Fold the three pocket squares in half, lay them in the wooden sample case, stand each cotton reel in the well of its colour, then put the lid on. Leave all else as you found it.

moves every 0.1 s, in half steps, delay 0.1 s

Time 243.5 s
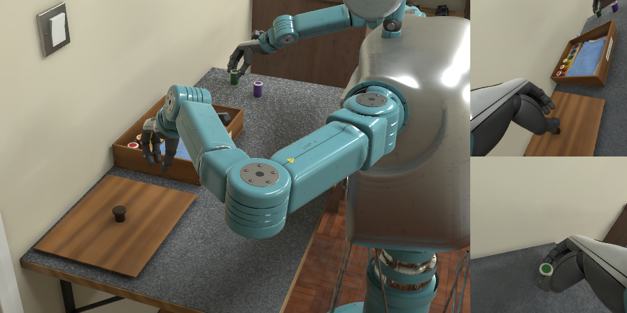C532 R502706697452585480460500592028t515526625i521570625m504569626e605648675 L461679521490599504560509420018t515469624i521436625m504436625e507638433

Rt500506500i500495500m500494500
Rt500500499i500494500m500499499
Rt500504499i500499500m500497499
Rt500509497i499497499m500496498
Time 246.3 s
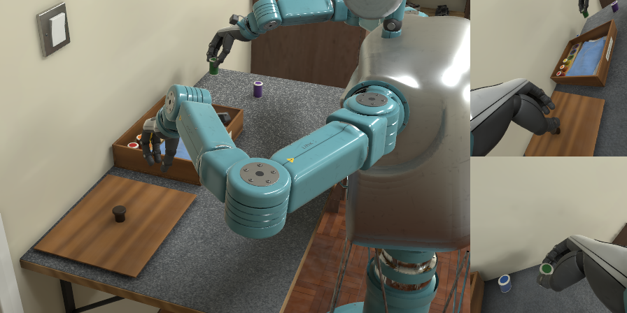C532 R484684664453586481461499592021t515529625i521565625m503566626e585647672 L461679521490599504560509420018t515469624i521436625m504436625e507638433

R459500430501500502500e438504480
R460500432e436502476
R460498432e438502473
R458500433502500499500
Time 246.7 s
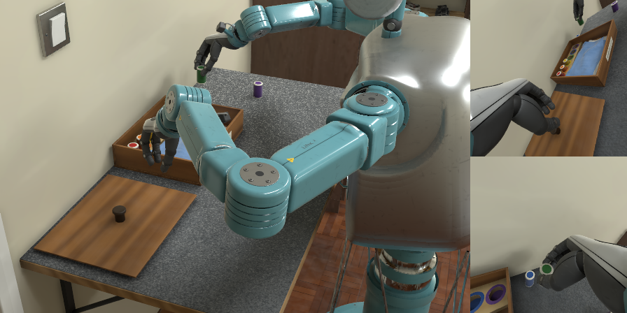C532 R475684650452586482461498592021t515529625i521565625m503566626e572648668 L461679521490599504560509420018t515469624i521436625m504436625e507638433

R458500433
R459500435
R462500438
R463500440e448498461
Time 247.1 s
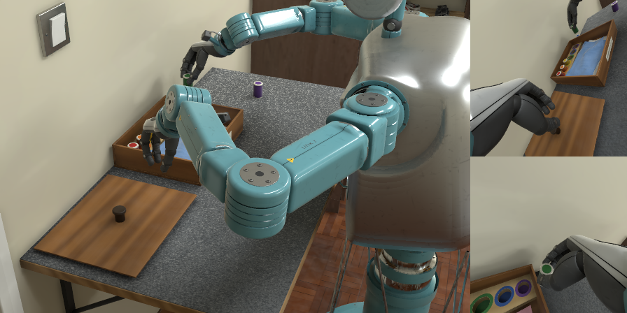C532 R467684636452586482461497592021t515529625i521565625m503566626e559650660 L461679521490599504560509420018t515469624i521436625m504436625e507638433

R462500442e449496460
R462500444e452498457
R463504446e456502455
R462508444e456504451
